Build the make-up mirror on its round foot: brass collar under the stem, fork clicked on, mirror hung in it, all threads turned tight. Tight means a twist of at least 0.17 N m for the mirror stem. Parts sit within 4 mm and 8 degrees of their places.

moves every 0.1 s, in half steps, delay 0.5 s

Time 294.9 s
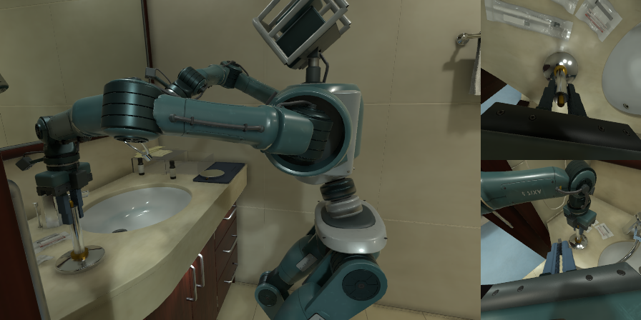C514 R437525413445561443429500570007e490483516 L400572401500600500529500596023e459505357

L501510498499618502500
L501512498499616502500
L501512498499610502500
L501512498499592502500
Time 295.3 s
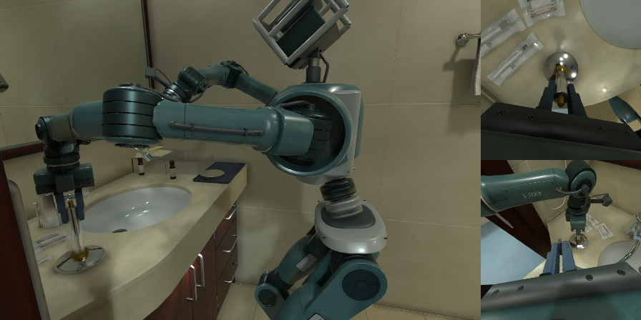C514 R437525413445561443429500570007e490483516 L400572401500600500593500537023e459507357

L501512498499568502500
L501512498499538502500
hold
hold
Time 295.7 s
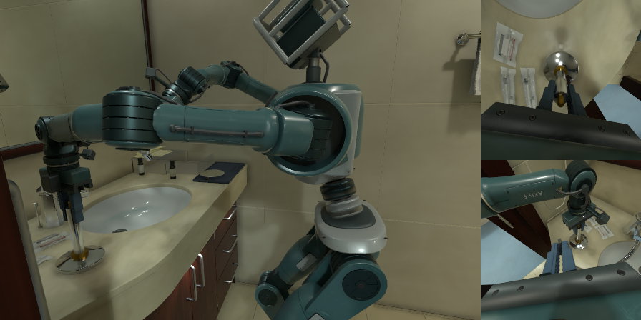C514 R438525413445561443429500570007e490482516 L400572401501600500588500452023e459508357

L501512498499520502500
L501512498499536502500
L501512498499528502500
hold
